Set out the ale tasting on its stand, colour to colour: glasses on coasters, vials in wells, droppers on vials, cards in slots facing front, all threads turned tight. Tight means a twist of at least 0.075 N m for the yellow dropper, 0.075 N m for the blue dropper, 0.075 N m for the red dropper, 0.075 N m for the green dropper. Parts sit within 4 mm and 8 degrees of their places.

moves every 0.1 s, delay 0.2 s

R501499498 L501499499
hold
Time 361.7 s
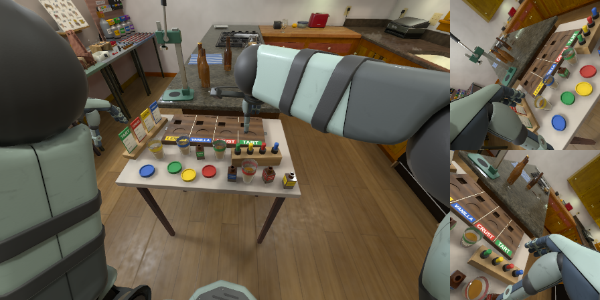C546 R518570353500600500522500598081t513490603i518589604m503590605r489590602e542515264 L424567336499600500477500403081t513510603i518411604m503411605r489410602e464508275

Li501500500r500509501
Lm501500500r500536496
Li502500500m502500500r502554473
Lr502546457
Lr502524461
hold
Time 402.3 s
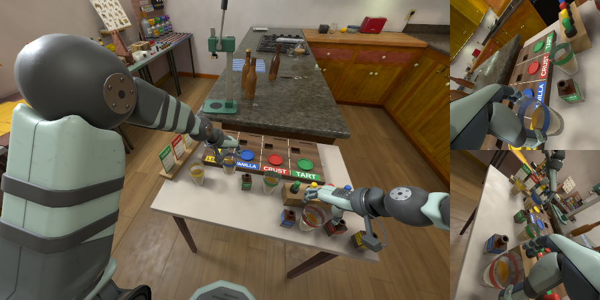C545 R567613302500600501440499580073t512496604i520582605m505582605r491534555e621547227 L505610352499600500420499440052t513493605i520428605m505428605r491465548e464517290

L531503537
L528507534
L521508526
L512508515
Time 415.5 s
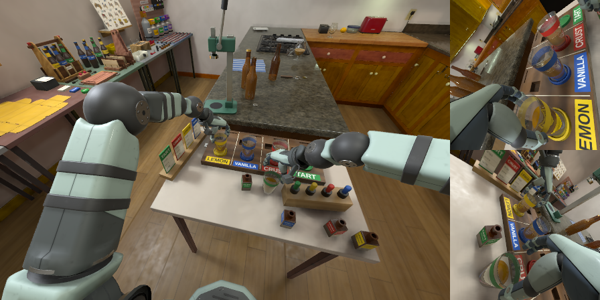C546 R543613336499600500455499589073t512497605i520582606m505582605r491534555e596535266 L494613382499600501420500440057t513495605i520425605m505426605r492464547e456536308

Lt500504500r500500505
R500501499 L500498498i500499500r500501505
R500509499 L500489498r500501504
R500517499t500501500i500499500m500499500 L500477498r500501503
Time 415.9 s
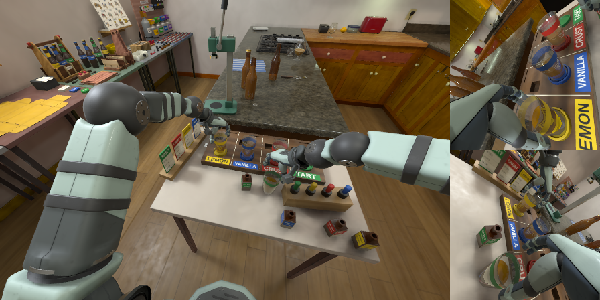C546 R543613336499600500455499589073t512497605i520582606m505582605r491534555e596535266 L494614382499600501420500440069t513502605i520420605m506421605r492465551e456535307

R500520499t500505500i500496500m500495500 L499462496r500501502
R500518499t500508500i500492500m500492500e501513509 L497455489
R499510499t500510500i500490500m500489500e501510506 L492465470r500500501
R499503498t500502500i499500500m500499500 L487483452
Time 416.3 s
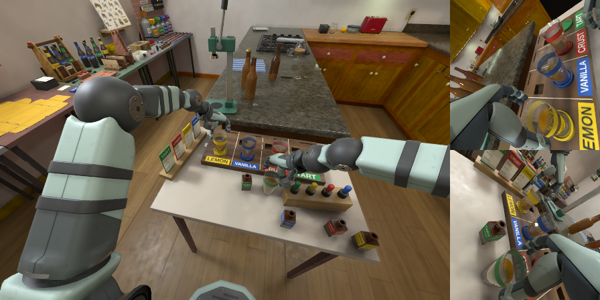C546 R543620337499600500455500589068t513499605i520579606m505579605r491534555e596539269 L494602381499600501420500440069t513502605i520420605m506420605r492466555e454528302

Rt500508500i499498500m500496500r500500499 L484493443
Rt501514500i499495500m500495499r500500497 L484496444
R500499500500501499500t501518499i500491500m500491499 L487499455499500500500
L491500469
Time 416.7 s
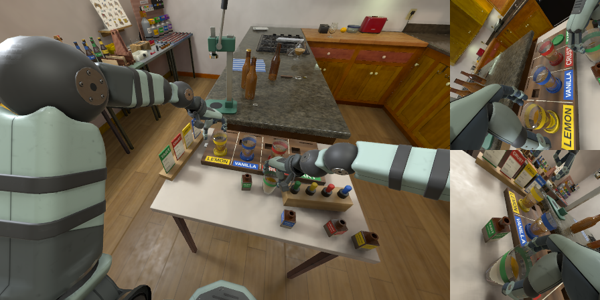C546 R543622337499600500455499589056t513506605i519575606m505574606r491534555e597540269 L488595363499600501420500440069t513502605i520420605m506420605r492466555e452513287

R500499501500500500500t500516498i500491499m500490498r500500498 L495501484
Rr500500498
R500499499r500500498
Ri499492500m500491499r500500498
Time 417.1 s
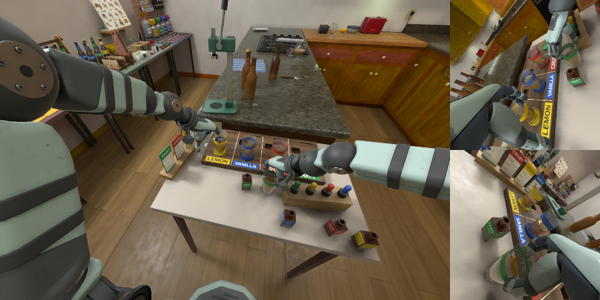C546 R543622337500600500455500589053t513508605i520573606m505573605r491534552e596540270 L485595352500600501420500440069t513502605i520420605m506420605r492466555e452510282

hold
Rt501517498r500501498
hold
R499498499 L500499499
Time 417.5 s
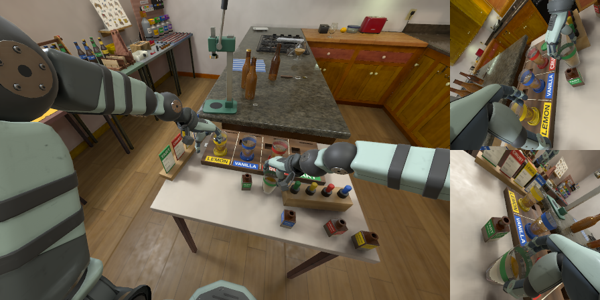C546 R543622337500600500455500589053t512507605i520573605m505573605r491534550e596540270 L485595352499600500420500440069t513502605i520420605m506420605r492466555e451510281

Rr500501498
hold
hold
R500490499
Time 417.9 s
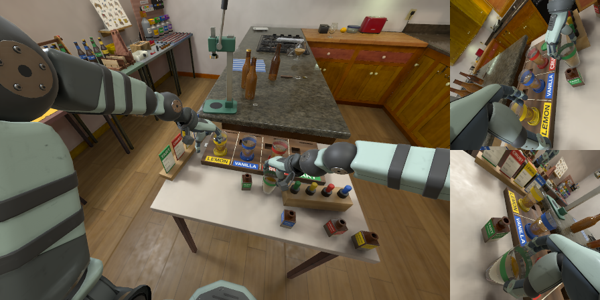C546 R543622337500600500455500589053t513508605i520573605m505573605r491535548e596540270 L485595352499600500420500440069t513502605i520420605m506420605r492466555e451510281

R501480499
R504466501
R509457504
R521457512
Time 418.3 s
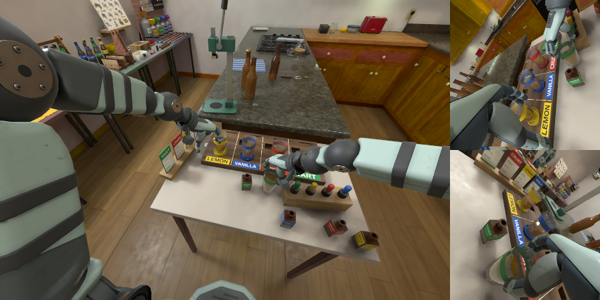C546 R543617337500600500455500589053t513508605i520573605m505573605r491535547e596536267 L485595352499600500420500440069t513502605i520420605m506420605r492466555e451510281

R534467519
R545485525
R549500527500500499500
R550509528
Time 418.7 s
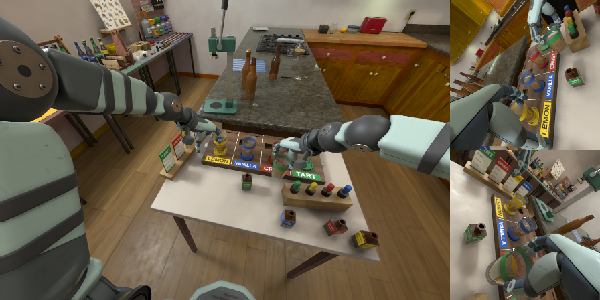C546 R554602343500600500455500589053t513508605i520573605m505573605r491535547e598533263 L485595352499600500420500440069t513502605i520420605m506420605r492466555e452510282

R549510527
R546511526
R541511523
R529512516
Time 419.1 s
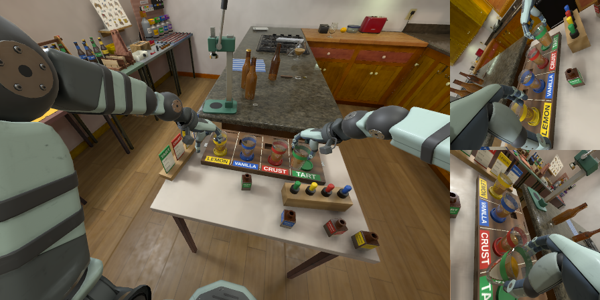C546 R575605355500600500455500589053t513508605i520573605m505573605r491535547e598539267 L485595352499600500420500440069t513502605i520420605m506420605r492466555e451510281

R516511508
R506506502
hold
hold
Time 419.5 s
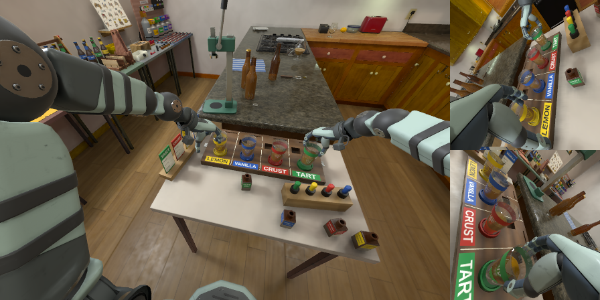C546 R585610361500600500455500589053t513508605i520573605m505573605r491535547e598544270 L485595352499600500420500440069t513502605i520420605m506420605r492466555e451510281

R498498499
hold
hold
hold
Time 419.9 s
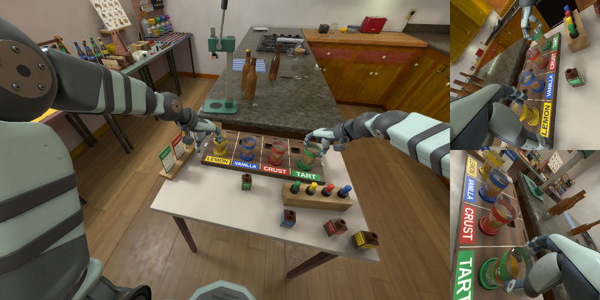C546 R586611361501600500455500589053t513508605i520573605m505573605r491535547e598544271 L485595352499600500420500440069t513502605i520420605m506420605r492466555e451510281

R499499499
hold
hold
R499498499
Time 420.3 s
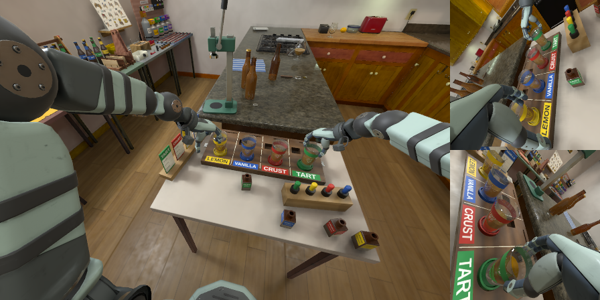C546 R586611361501600500455500589053t513508605i520573605m505573605r491535547e598544271 L485595352499600500420500440069t513502605i520420605m506420605r492466555e451510281

hold
R499500499
R499502498
R499505498t500508500i499496500m500495500
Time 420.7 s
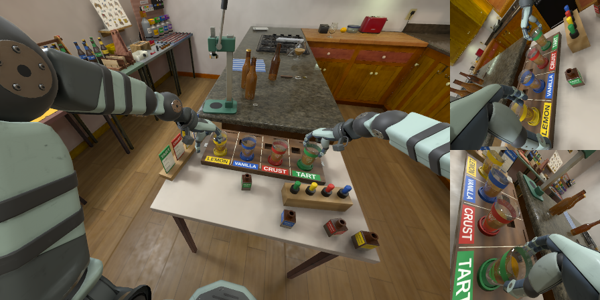C546 R586611361501600500455500589053t513508605i520573605m505573605r491535547e598544271 L485595352499600500420500440069t513502605i520420605m506420605r492466555e451510281

R499505498t501500500i500499500m500499500
R499504499t500499500i500501500m500501500
R499502499
R499501499t499500500i500502500m500501500
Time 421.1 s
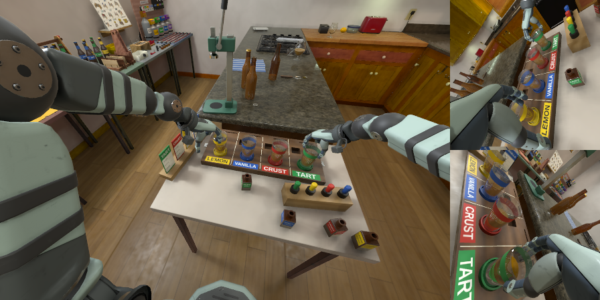C546 R585613361501600500455500589055t513506605i520574605m505573605r491535547e598545271 L485595352499600500420500440069t513502605i520420605m506420605r492466555e451510281

Rt500499500m500502500
Rt500495500i500505500m500505500
Rt500493500i500506500m500506500r500499504
Rt500494500i500504500m500504500r500498505
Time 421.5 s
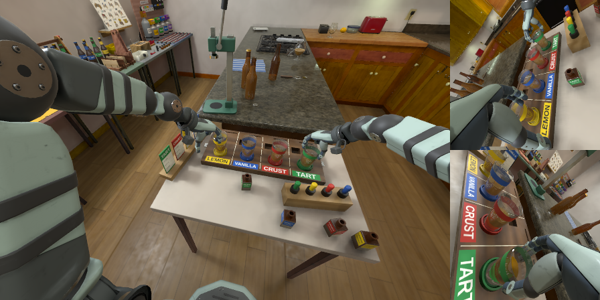C546 R586614361501600500455500589057t513505605i520575605m505574605r491535547e598546271 L485595352499600500420500440069t513502605i520420605m506420605r492466555e451510281

Rr500498505
Rr500500505
R500499498
hold
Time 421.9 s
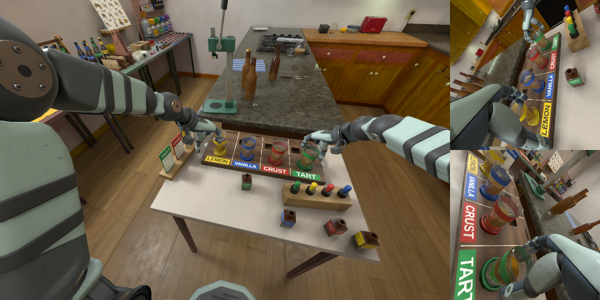C546 R585614361501600500455500589069t513498605i520580605m505580605r491533552e598546271 L485595352499600500420500440069t513502605i520420605m506420605r492466555e451510281

Rr500500502
hold
hold
R499489498
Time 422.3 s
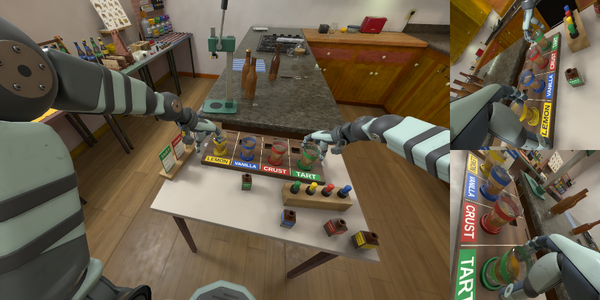C546 R586614361501600500455500589069t513498605i520580605m505580605r491534555e598546271 L485595352499600500420500440069t513502605i520420605m506420605r492466555e451510281

R499478498t500501500i500498500m500499500
R499463499t500505500i500495500m500495500e496490497
R495457498500501500500t500508500e494486496
R478471491500505500500t500504500i500495500m500495500e495483493
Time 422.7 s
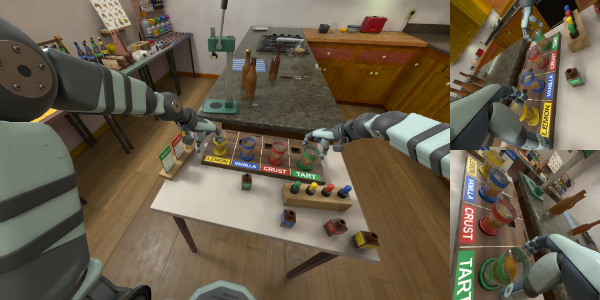C546 R586610361501600500455500589069t513498605i520580605m505580605r491534556e598544270 L485595352499600500420500440069t513502605i520420605m506420605r492466555e451510281

R459492485500508500500t500504500i500495500m500495500
R449505482500510500500t500504500i500495500m500495500
R448508482500511500500t500505500i500498500m500498500r500500499 L499499499
R448510482500511500500t499500500i500499500m500499500
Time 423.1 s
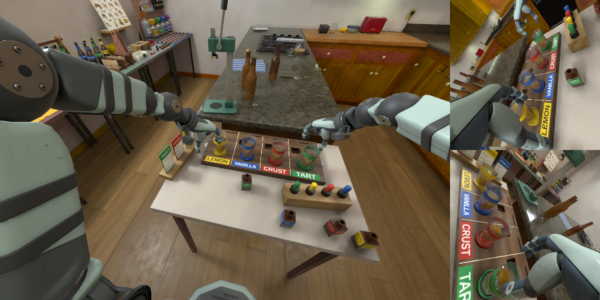C546 R575599357500600500462500593056t513505605i520573605m505573605r491534556e596536267 L485595352499600500420500440069t513502605i520420605m506420605r492466555e451510281

R448511482500511500500t500501500i500499500m500499500
R449511481500510500500t500505500i500497500m500496500
R449511481500510500500t500501500i500499500m500499500r500500501
R449512482500511501500t500503500i500498500m500499500e471497517
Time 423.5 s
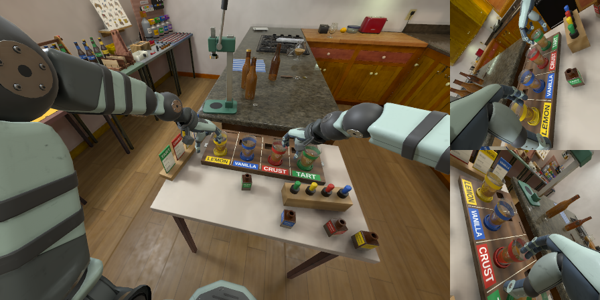C546 R553604350500600500478500597051t512507605i520571605m505571605r491534555e590532269 L485595352499600500420500440069t513502605i520420605m506420605r492466555e451510281

R450513482500511501500t500498500i500501500m500502500
R452516483500510500500
R455518484500509500500
R468519488500507500500
